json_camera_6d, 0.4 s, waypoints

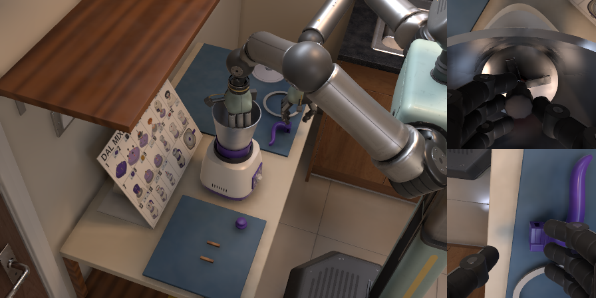R 255 -111 1742, -5 67 74, -99 -12 5, 41, tips 0 -30 145, 23 29 147, 0 29 147, -23 29 146. L 34 -68 1478, -5 67 74, -23 -73 65, 21, tips 0 18 144, 23 -13 145, 0 -21 147, -23 -13 145. Base. Camera 1291, 5 -67 -74
{"right": {"position": [0.255, -0.111, 1.742], "rotation": [-0.126, 0.734, -0.667, -0.991, -0.125, 0.051], "gripper": 0.041, "thumb": [0.000, -0.030, 0.145], "index": [0.023, 0.029, 0.147], "middle": [0.000, 0.029, 0.147], "ring": [-0.023, 0.029, 0.146]}, "left": {"position": [0.034, -0.068, 1.478], "rotation": [-0.972, 0.140, -0.187, -0.229, -0.727, 0.647], "gripper": 0.021, "thumb": [0.000, 0.018, 0.144], "index": [0.023, -0.013, 0.145], "middle": [0.000, -0.021, 0.147], "ring": [-0.023, -0.013, 0.145]}, "base": [0.000, 0.000, 0.000]}

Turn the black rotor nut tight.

{"right": {"position": [0.255, -0.111, 1.742], "rotation": [-0.126, 0.735, -0.666, -0.991, -0.125, 0.050], "gripper": 0.042, "thumb": [0.000, -0.031, 0.145], "index": [0.023, 0.029, 0.146], "middle": [0.000, 0.029, 0.147], "ring": [-0.023, 0.029, 0.146]}, "left": {"position": [0.036, -0.068, 1.478], "rotation": [-0.759, -0.507, 0.410, 0.650, -0.543, 0.531], "gripper": 0.006, "thumb": [0.000, 0.011, 0.142], "index": [0.023, -0.014, 0.145], "middle": [0.000, -0.011, 0.144], "ring": [-0.023, -0.013, 0.145]}, "base": [0.000, 0.000, 0.000]}
